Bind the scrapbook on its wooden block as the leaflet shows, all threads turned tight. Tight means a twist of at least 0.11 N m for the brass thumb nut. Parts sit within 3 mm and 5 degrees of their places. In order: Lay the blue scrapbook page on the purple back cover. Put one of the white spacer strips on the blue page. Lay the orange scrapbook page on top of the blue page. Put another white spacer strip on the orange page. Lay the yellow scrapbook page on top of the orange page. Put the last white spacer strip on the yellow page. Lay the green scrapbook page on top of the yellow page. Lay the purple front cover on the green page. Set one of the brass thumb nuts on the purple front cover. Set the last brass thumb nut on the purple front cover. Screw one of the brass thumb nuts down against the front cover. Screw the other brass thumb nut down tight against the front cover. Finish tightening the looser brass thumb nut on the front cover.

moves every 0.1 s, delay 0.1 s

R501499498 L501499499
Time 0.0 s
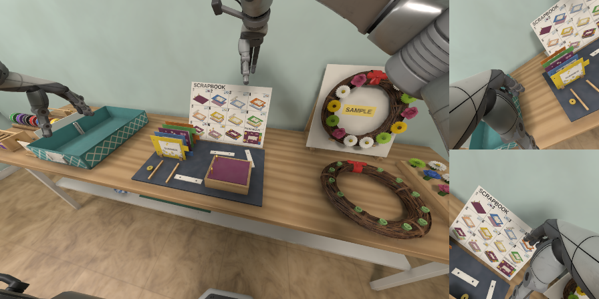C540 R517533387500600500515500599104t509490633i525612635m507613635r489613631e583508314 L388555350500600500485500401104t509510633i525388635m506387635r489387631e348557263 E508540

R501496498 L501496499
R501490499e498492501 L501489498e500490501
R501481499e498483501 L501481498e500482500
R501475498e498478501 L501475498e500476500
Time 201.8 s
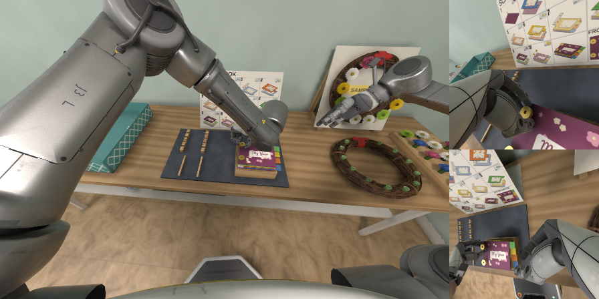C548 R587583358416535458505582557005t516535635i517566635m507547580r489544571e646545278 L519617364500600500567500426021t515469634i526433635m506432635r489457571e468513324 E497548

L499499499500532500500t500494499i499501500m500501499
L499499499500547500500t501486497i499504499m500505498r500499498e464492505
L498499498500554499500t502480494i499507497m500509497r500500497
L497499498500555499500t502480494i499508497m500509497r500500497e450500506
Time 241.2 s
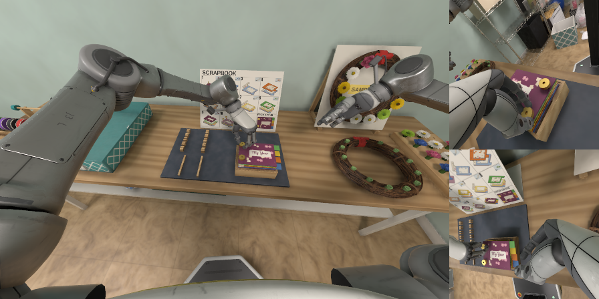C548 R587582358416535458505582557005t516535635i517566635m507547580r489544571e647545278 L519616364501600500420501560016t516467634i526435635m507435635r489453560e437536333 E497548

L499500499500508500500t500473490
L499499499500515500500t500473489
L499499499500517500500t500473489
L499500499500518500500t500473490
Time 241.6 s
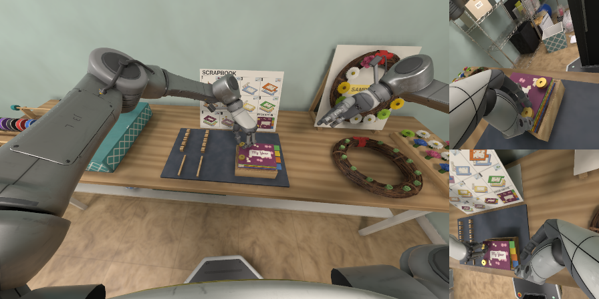C548 R587582358416535458505582557005t516535635i517566635m507547580r489544571e646545278 L519616364500600500429501570016t516467634i526435635m507435635r489453560e440537334 E497548

L499499499500518500500t500473490
L500499499500517501500t500473490
L500499499501511501500t500473490
L499499499t500473490
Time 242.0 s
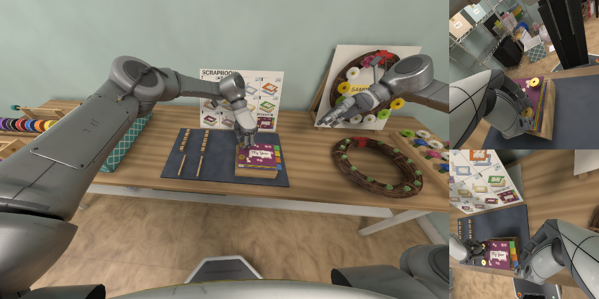C548 R587582358416535458505582557005t516535635i517566635m507547580r489544571e646545278 L519616364500600499449501586016t516467634i526435635m507435635r489453560e449541333 E497548

Lt500473490
L499499499500500500500t499473490
Lt499473490
L499499499500501500500t499473490
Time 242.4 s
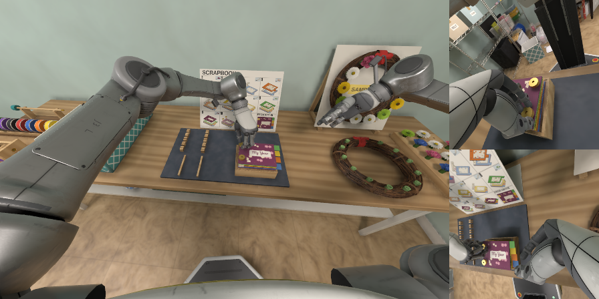C548 R587582358416535458505582557005t516535635i517566635m507547580r489544571e646545278 L519616364500600499450501586016t516467634i526435635m507435635r489453560e450541333 E497548

L499499499500508500500t499473490
L499500499501514500500t499473490
L499499499501511500500t499473490
Lt499474490i497515494
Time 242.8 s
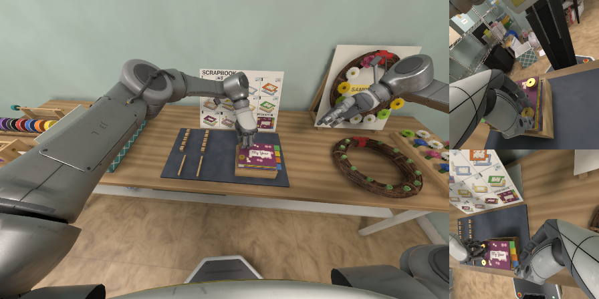C548 R587582358416535458505582557005t516535635i517566635m507547580r489544571e646545278 L519616364500600500461500592016t516467634i526435635m507435635r489453560e453542333 E497548

Lt499474490
Lt499474490
L499499499500502500500t499473490
L499499499500508500500t498473490
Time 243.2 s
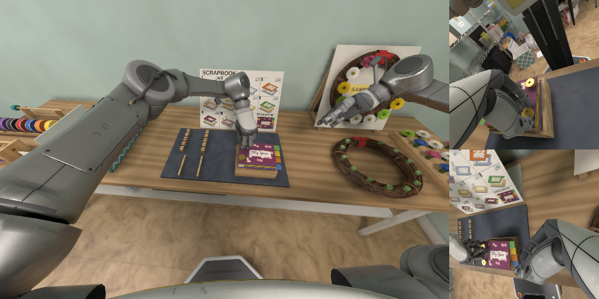C548 R587582358416535458505582557005t516535635i517566635m507547580r489544571e646545278 L519616364500600500463500593016t516467634i526435635m507435635r489453560e454542333 E497548

L499499499500514500500t498474490
L499499499501511500500t498474490
Lt498474490
Lt498474490
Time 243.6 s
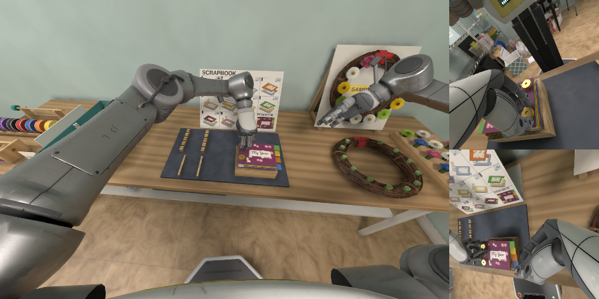C548 R587582358416535458505582557005t516535635i517566635m507547580r489544571e646545278 L519616364500600500476500597016t516467633i526435635m507435635r489453560e459544332 E497548

Lt498474490
L499499499500501500500t498474490
L499499500500508500500t498474490
L499499500500514500500t498474490
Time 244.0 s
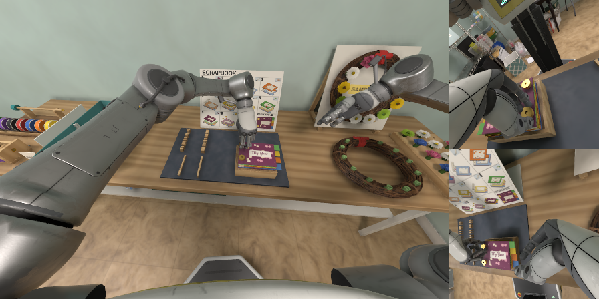C548 R587582358416535458505582557005t516535635i517566635m507547580r489544571e646545278 L519616364500600499478501598016t516467633i526435635m507435635r489453560e460544332 E497548

L499499499501511501500t497474490
Lt497474490
L499499499500501500500t497474490
Lt497474490
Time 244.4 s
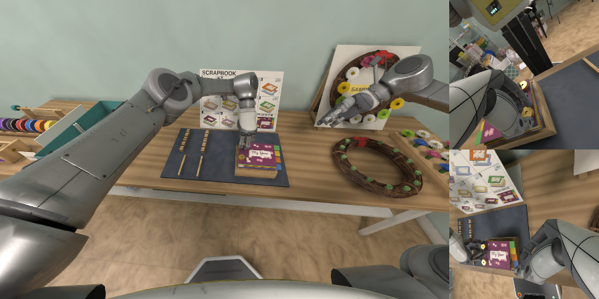C548 R587582358416535458505582557005t516535635i517566635m507547580r489544571e646545278 L519616364500600500491500600016t516466633i526434635m507435635r489453560e464546331 E497548

Lt497474490
L499499499501501500500t497474490
L499499499501508500500t497474490
L499499499501514500500t497474490
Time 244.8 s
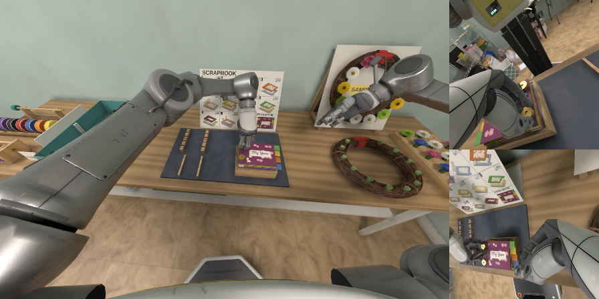C548 R587582358416535458505582557005t516535635i517566635m507547580r489544571e646545278 L519616364500600499493501600016t516466633i526434635m507435635r489453560e465546331 E497548

L499499499500511500500t497474490
Lt496474490
Lt496475490
Lt496475490
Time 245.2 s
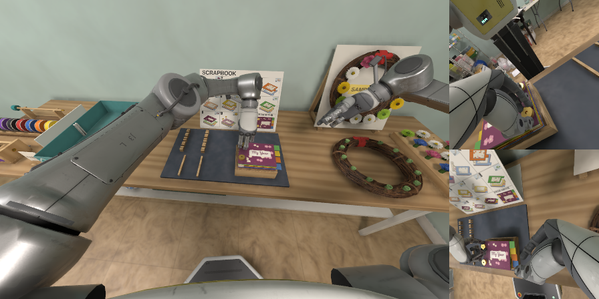C548 R587582358416535458505582557005t516535635i517566635m507547580r489544571e646545278 L519616364500600499505501600016t516466633i526434635m507435635r489453560e469547330 E497548

L499499499501502500500t496475490
L499499499501508500500t496475490
L499499499501514500500t496475490
L499499499501511500500t496475491
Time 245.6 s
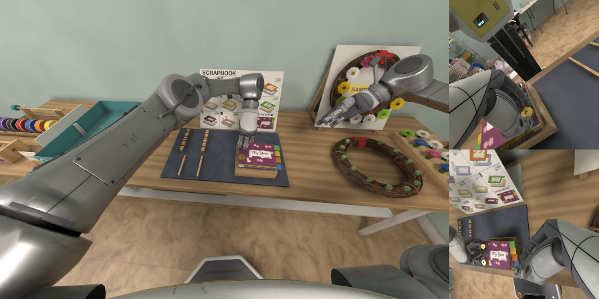C548 R587582358416535458505582557005t516535635i517566635m507547580r489544571e646545278 L520616364500600499513501599016t516466633i526434635m506435635r489453560e471548329 E497548

Lt496475491
Lt495475491i496516494
Lt495475491
L498499499500502500500t495475491
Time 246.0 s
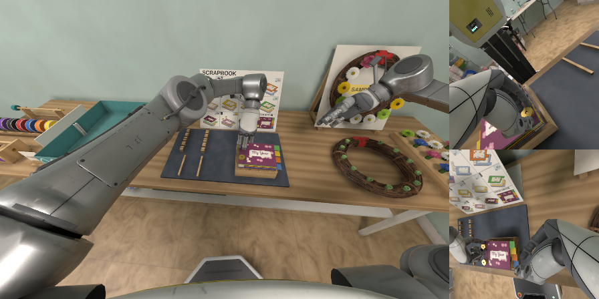C548 R587582358416535458505582557005t516535635i517566635m507547580r489544571e646545278 L520616364500600500519500598016t516466633i526434635m506435635r489453560e473548328 E497548

L498499499500508500500t495475490
L499499500501514500500t495475490
L499499499501511500500t495475490
Lt494475491
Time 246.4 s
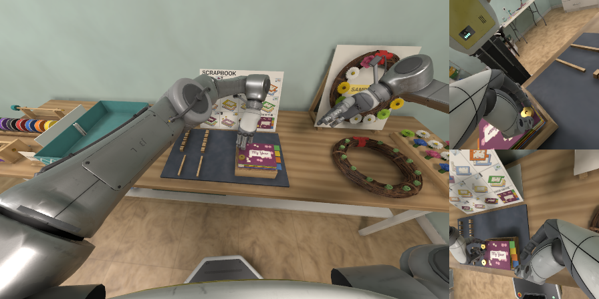C548 R587582358416535458505582557005t516535635i517566635m507547580r489544571e646545278 L519616364499600499532501595016t516466633i525433635m506434635r489453560e476549327 E497548

Lt494475491
Lt494475491
L498499498500500500500t494475491
Lt494475491
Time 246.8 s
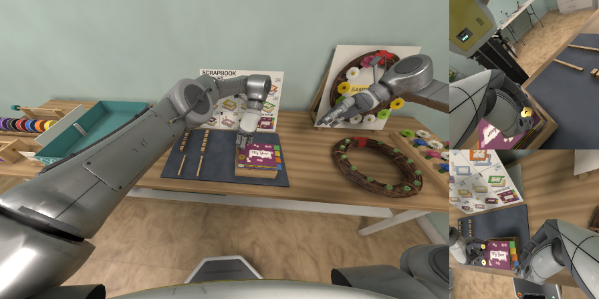C548 R587582358416535458505582557005t516535635i517566635m507547580r489544571e646545278 L519616364499600499533501594016t516466633i525434635m506434635r489453560e477549327 E497548

Lt494475490
Lt493475490
L498499497t493475490
Lt493475490
Lt493475490i498516494
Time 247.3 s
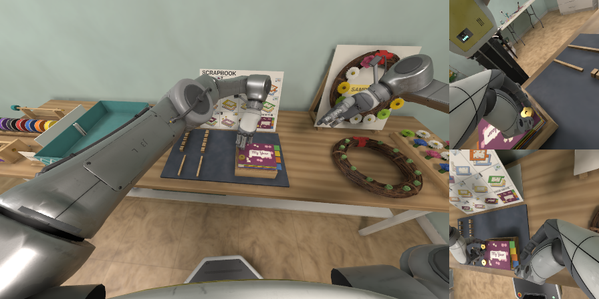C548 R587582358416535458505582557005t516535635i517566635m507547580r489544571e646545278 L519616364499600499533501594016t516467633i525434635m506435635r489453560e476549327 E497548

Lt493474490
Lt496476491i498515494
Lt496488497i499507498m500506498
Lt500501500i499500500m500500501
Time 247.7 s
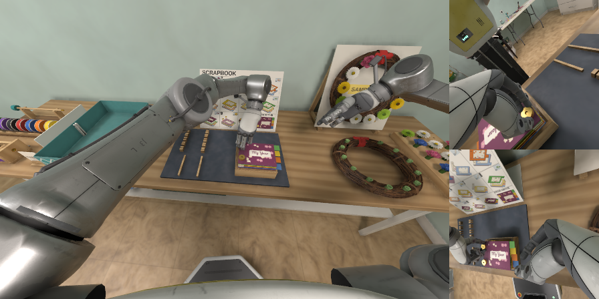C548 R587582358416535458505582557005t516535635i517566635m507547580r489544571e646545278 L519616364499600499533501594017t516467634i525434635m506435635r489453560e476548327 E497548

Li499499500m500499500
hold
Lt500500499i500499500m500499500
L498499498t500501500i500499500m500499500
Lt499503500i500497500m500496500
Li500497499m500496499
Lt500501500
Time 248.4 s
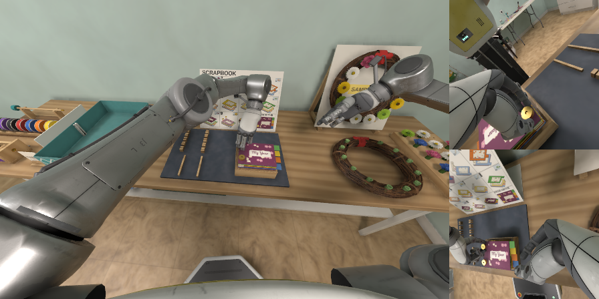C548 R587582358416535458505582557005t516535635i517566635m507547580r489544571e646545278 L519616364499600499533501594023t515470633i525431636m506432635r489453560e476549327 E497548

Li500498500m500498500r500501503
Lr500503506
Lt500500501i501499501r500503507
Lr500502507
